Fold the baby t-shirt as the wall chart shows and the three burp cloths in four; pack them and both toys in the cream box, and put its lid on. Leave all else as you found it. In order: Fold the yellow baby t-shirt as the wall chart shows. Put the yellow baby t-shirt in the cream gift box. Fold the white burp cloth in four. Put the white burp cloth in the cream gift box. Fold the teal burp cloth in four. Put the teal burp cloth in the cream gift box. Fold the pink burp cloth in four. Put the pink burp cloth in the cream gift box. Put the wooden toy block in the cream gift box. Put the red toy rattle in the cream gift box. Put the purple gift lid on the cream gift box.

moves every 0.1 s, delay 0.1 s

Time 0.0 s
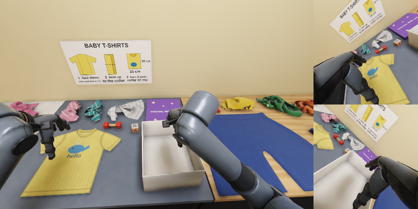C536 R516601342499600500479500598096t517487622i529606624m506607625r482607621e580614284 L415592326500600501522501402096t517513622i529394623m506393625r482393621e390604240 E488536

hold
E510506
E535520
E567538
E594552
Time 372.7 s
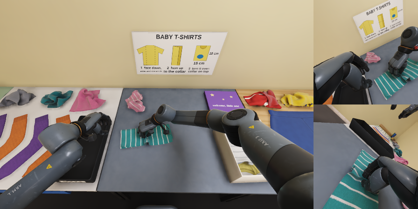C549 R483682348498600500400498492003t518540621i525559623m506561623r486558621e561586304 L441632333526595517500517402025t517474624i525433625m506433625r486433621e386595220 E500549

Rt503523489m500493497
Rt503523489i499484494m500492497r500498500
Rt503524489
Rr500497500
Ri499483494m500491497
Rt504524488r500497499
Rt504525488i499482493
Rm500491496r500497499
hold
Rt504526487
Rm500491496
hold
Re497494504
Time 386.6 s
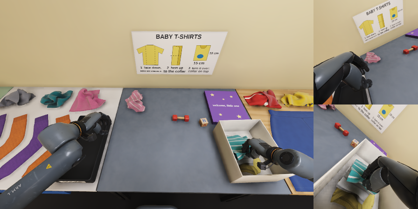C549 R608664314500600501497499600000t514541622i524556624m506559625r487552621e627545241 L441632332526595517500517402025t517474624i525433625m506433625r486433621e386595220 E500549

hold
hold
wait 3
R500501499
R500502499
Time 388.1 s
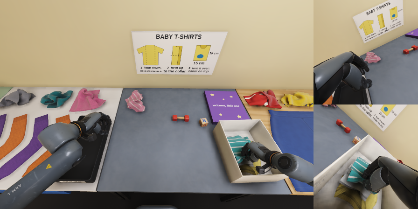C549 R608669312500600500497500600000t514541622i524556624m506559625r487552621e627548241 L441632332526595517500517402025t517474624i525433625m506433625r486433621e386595220 E500549

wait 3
Rt506525488i499484493m500490495r500501500
Rt504509496i500496497m500499497r499508501
Rt503490501i501509500m500508499r499511500
Rt503482502i501513501m500510500r499514500
Rt502480502i501513501m500510501r499511500
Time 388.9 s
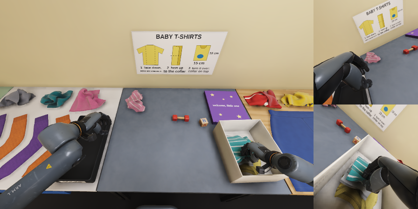C549 R608668312500600500497500600009t516537622i525561624m506564624r486561621e627548241 L441632332526595517500517402025t517474624i525433625m506433625r486433621e386595220 E500549

Rt500489501i501507500m500505500
Rt500497500i500502500m500501500
hold
Rt500501500i500499500
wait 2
R499497497
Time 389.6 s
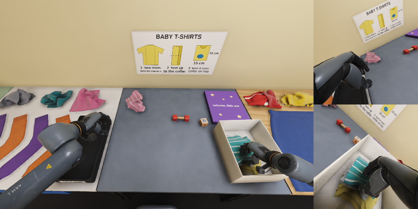C549 R608668312500600500497500600031t517523623i526570625m506570625r485570621e627548241 L441632332526595517500517402025t517474624i525433625m506433625r486433621e386595220 E500549

R499494493
R500490490
R500486489
R499482493
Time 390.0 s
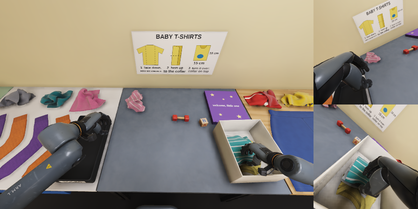C549 R608666310500600500497500600030t517523623i526570625m506570625r485570621e627545240 L441632332526595517500517402025t517474624i525433625m506433625r486433621e386595220 E500549

R499479500
R500477505
R500477508
R499477510
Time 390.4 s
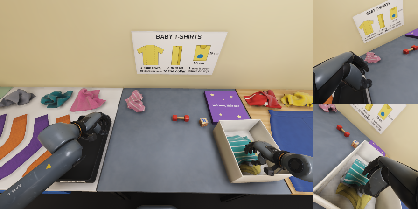C549 R608657309500600500497500600030t517523623i526570625m506570625r485570621e625535240 L441632332526595517500517402025t517474624i525433625m506433625r486433621e386595220 E500549

R498477511
R496477512
R494478513
R491479515
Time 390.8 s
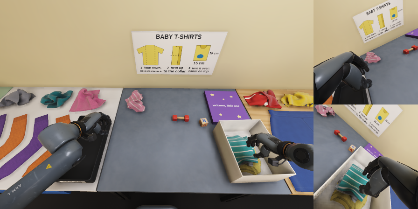C549 R607647313500600500497500600030t517523623i526570625m506570625r485570621e623528240 L441632332526595517500517402025t517474624i525433625m506433625r486433621e386595220 E500549

R490480515
R488482514
R487483513
R486486511500499500500
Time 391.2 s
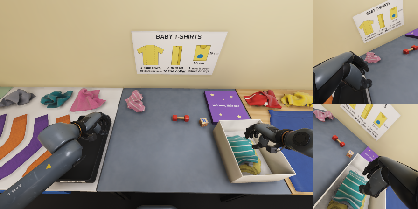C549 R603639319500600500497500600030t517523623i526570625m506570625r485570621e620522242 L441632332526595517500517402025t517474624i525433625m506433625r486433621e386595220 E500549

R486488510500499501500
R486489509500499504500
R485489508500499505500
R483490508500499505500
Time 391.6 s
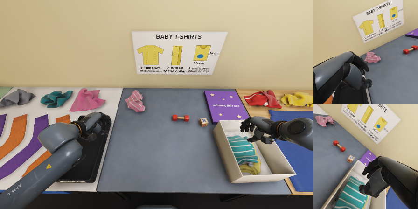C549 R597633324498600499496501600030t517523623i526570625m506570625r485570621e618518245 L442632332526595517500517402025t517474624i525433625m506433625r486433621e386595220 E500549

R482491507500499506500
R480491506500499506500
R478491506500499506500
R477492506499499505500
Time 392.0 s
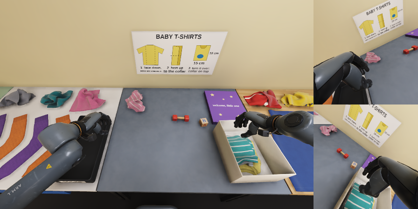C549 R589629327490599499494500600030t517523623i526570625m506570625r485570621e618518245 L441632332526595517500517402025t517474624i525433625m506433625r486433621e386595220 E500549

R475494506499499505500
R474495505500499506500
R473496504500499506500
R475497503500499505500
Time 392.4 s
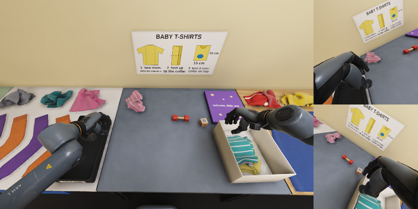C549 R578626329482598498493501600030t517523623i526570625m506570625r485570621e617518248 L442632332526595517500517402025t517474624i525433625m506433625r486433621e386595220 E500549

R478498502500499504500
R483499501500499503500
R487500500500499502500
R493500500
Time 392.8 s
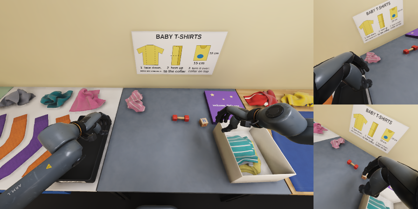C549 R568625330476597497491501600030t517523623i526570625m506570625r485570621e616518251 L441632332526595517500517402025t517474624i525433625m506433625r486433621e386595220 E500549

hold
hold
hold
R500500500500501501500
R500499500
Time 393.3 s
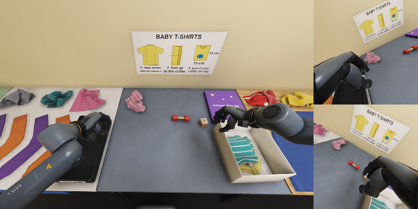C549 R567625330475597497491500600030t517523623i526570625m506570625r485570621e616519252 L441632332526595517500517402025t517474624i525433625m506433625r486433621e386595220 E500549

R501498501499501502500
R501497501499501503500
R500496501498501505500
R499495502498501506500
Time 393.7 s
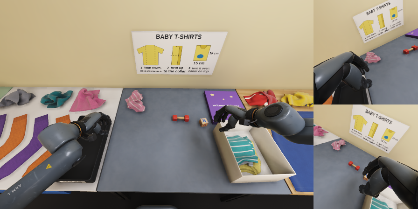C549 R567624330472596497492501600030t517523623i526570625m506570625r485570621e617520251 L441632332526595517500517402025t517474624i525433625m506433625r486433621e386595220 E500549

R499495502498501507500
R498493502499501509500e507511490
R496492503499501511500e508511489
R495491503500500513500e507512490
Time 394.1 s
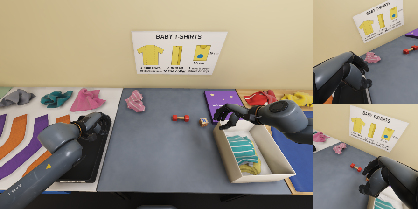C549 R566621331462592495494503600030t517523623i526570625m506570625r485570621e620523247 L441632332526595517500517402025t517474624i525433625m506433625r486433621e386595220 E500549

R494489504501500514500e508516489
R492487506503500516500e508519489
R492486507504501518500e507521490
R491485508505501519500e508522491
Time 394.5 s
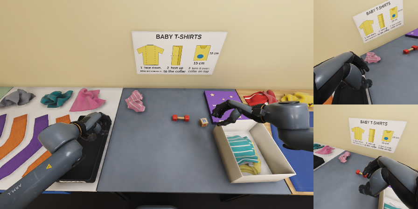C549 R562616333443582496493500600030t517523623i526570625m506570625r485570621e623530243 L442632332526595517500517402025t517474624i525433625m506433625r486433621e386595220 E500549

R492484509507502520500e507524492
R490481512510502521500e506525495
R492484512510504520500e505527496
R492483514511506520500e505528496
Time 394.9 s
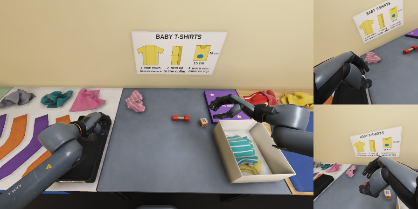C549 R558608338421561505497488599030t517523623i526570625m506570625r485570621e626539240 L441632332526595517500517402025t517474624i525433625m506433625r486433621e386595220 E500549

R494485514511509520500e503530498
R495487514511511519500e502529499
R496490514510512517500e501527501
R495494514508513515500e499528505
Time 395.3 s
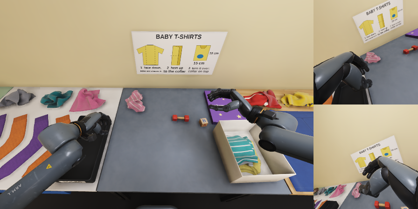C549 R554600344409534523514474595030t517523623i526570625m506570625r485570621e627551239 L441632332526595517500517402025t517474624i525433625m506433625r486433621e386595220 E500549

R494499513505514514500e498528506
R493503512502515512500e497526507
R491506510500514510500e497523507
R489509508497513508500e495522509
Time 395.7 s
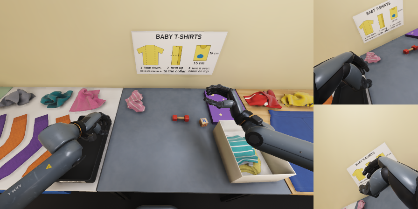C549 R552599351411512544539471587030t517523623i526570625m506570625r485570621e627563241 L441632332526595517500517402025t517474624i525433625m506433625r486433621e386595220 E500549

R487512506495512507500e495520510
R484514504494510505500e495519510
R482514502492508503500e494517511
R481513500491507502500e494514511
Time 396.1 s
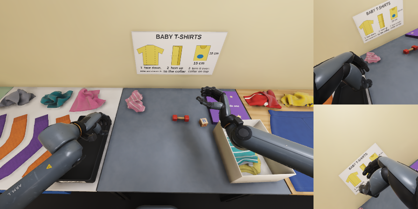C549 R546603354419506558557482580030t517523623i526570625m506570625r485570621e624573245 L441632332526595517500517402025t517474624i525433625m506433625r486433621e386595220 E500549

R481513498491505501500e494512510
R482512497492503501500e494511509
R483511496493502500500e495509508
R485509496493501500500e496507507
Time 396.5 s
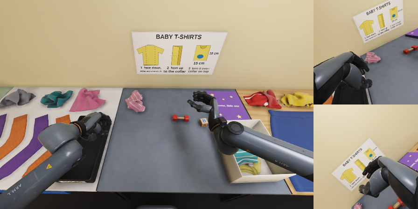C549 R538609354424511564563493577030t517523623i526570625m506570625r485570621e622579249 L441632332526595517500517402025t517474624i525433625m506433625r486433621e386595220 E500549

R488507497494500500500e497506505
R492505498496500500500
R495502498
hold
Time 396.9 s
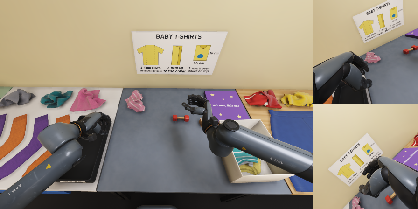C549 R533612352424517563564500577030t517523623i526570625m506570625r485570621e621581252 L442632332526595517500517402025t517474624i525433625m506433625r486433621e386595220 E500549

hold
hold
L500498505500499501500
L501495510499498501500
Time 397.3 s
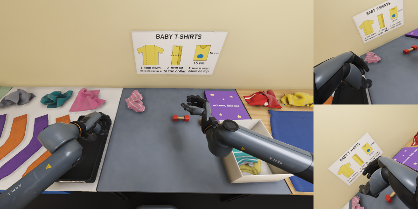C549 R532612352424517563564500577030t517523623i526570625m506570625r485570621e620581252 L441632333526595517501517402025t517474624i525433625m506433625r486433621e386595220 E500549

L502491516498496501500
L503489522498495502500
L504487527498494503500
L505486530497493503500
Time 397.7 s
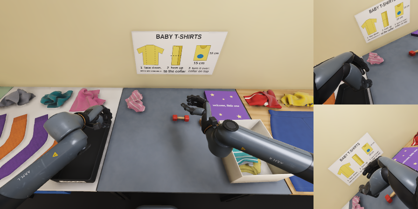C549 R532612352424517563564500577030t517523623i526570625m506570625r485570621e620581252 L442628341522596516506515401025t517474624i525433625m506433625r486433621e386598229 E500549

L506486531497492503500
L506487531497492503500
L507489531497493504500
L508491531498493504500i500499500m500499500
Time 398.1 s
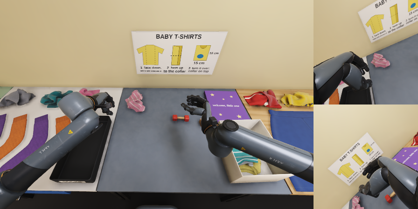C549 R532612352424517563564500577030t517523623i526570625m506570625r485570621e620581252 L444622354516598514517511402025t517474624i525433625m506433625r486433621e390601247 E500549

L508493532498492503500
L508494531497492503500t500503500i500497500m500497500r500497500e517497539
L509495531497491503500e519495539
L510496531497490502500
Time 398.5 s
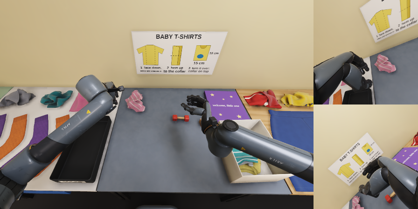C549 R532613352424517563564500577030t517523623i526570625m506570625r485570621e620582252 L447619367510599511528508404028t517475624i526431625m506431625r485431621e397602265 E500549

L511497531497490502500t500503500i500497500m500497500r500497500
L513497531497491503500i500498500m500498500
L514497531497491503500t500504500i500496500m500496500r500496500
L514498531497490502500t500502500i500498500m500498500r500498500
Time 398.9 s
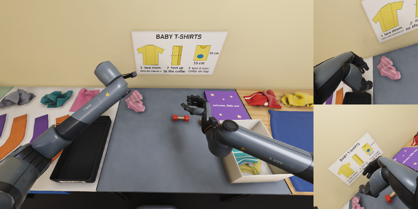C549 R532613352424517563564500577030t517523623i526570625m506570625r485570621e620581252 L452618381505600507542504409034t517478624i526428625m506428625r485428621e408599281 E500549

L515498532497490502500t500505500i500495500m500495500r500495500
L516499531497490503500t500502500i500498500m500498500r500498500
L515499528498491502500t500505500i500496500m500496500r500496500
L513499524498492502500t500502500i500499500m500498500r500498500
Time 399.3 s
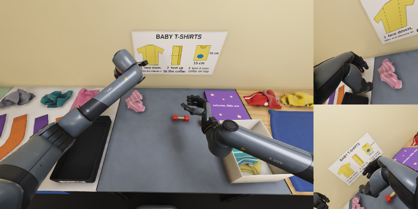C549 R532613352424517563564500577030t517523623i526570625m506570625r485570621e620581252 L458617394502600502555501417042t517482624i526424625m506424625r485424621e422593295 E500549

L510499518499494502500t500504500i500497500m500497500r500497500
L507500512499496501500r500498500
L503500506
hold
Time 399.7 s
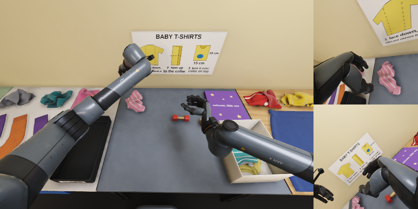C549 R532613352424517563564500577030t517523623i526570625m506570625r485570621e620582252 L462617401500600499562500421049t517486624i526421625m506420625r484420621e433587303 E500549

hold
hold
hold
R500501500 L500502500
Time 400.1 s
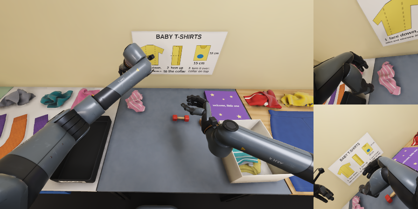C549 R532613352424517563564500577030t517523623i526570625m506570625r485570621e620581252 L462617401500600500562500421050t517486624i527421625m506420625r484420621e434586303 E500549

R500506500e500505501 L500506500e497504500
R500512500e500512501 L500512500e497511501
R500518500e500519500 L500518500e499518500
R500523500e499522499 L500523500e500522499
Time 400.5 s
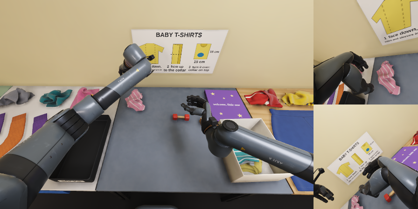C549 R532613352424517563564500577030t517523623i526570625m506570625r485570621e620580252 L462617401500600500561500421050t517486624i527421625m506420625r484420621e433585303 E500549

R500526500e498524499 L500526500e500523499
R500525500e499524500 L500525500e500523499
R500523500e500523500 L500522500e500522500
R499522500e500522500 L500521500e500522500
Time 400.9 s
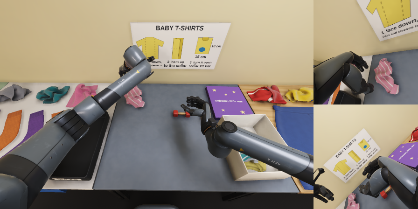C549 R532614352424517563564500577030t517523623i526570625m506570625r485570621e620582252 L462619401500600500562500421050t517486624i527421625m506420625r484420621e434587303 E500549

R500522500e500522500 L500521500e500522500
R500521500e500521500 L500521500e500522500
R500520500e500521500 L500521500e500522500
R499521499e500521500 L500521500e500522500
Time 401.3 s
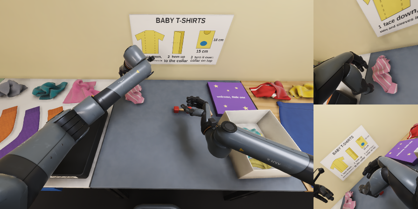C549 R532614352424517563564500577030t517523623i526570625m506570625r485570621e620583252 L462619401500600500562500421050t517486624i527421625m506420625r484420621e434587303 E500549

R500522499e500522500 L500522500e500522500
R500522500e500522500 L500522500e499522500
R500522500e500522500 L500521500e499522500
R500520500e500521500 L500520500e500522500
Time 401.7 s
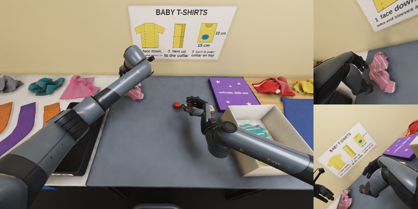C549 R532614352424517563564500577030t517523623i526570625m506570625r485570621e620581252 L462619401500600500562500421050t517486624i527421625m506420625r484420621e434585303 E500549

R500516500e501518501 L500517500e500521500
R500511500e501513501 L500511499e499515501
Le499507500
hold
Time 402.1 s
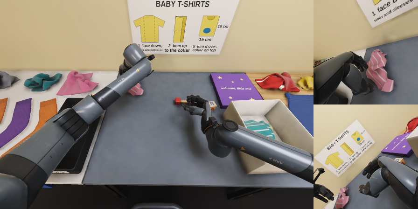C549 R532613352424517563564500577030t517523623i526570625m506570625r485570621e620581252 L462617401500600500562500421050t517486624i527421625m506420625r484420621e433586303 E500549

hold
hold
hold
L500501501
L500503501
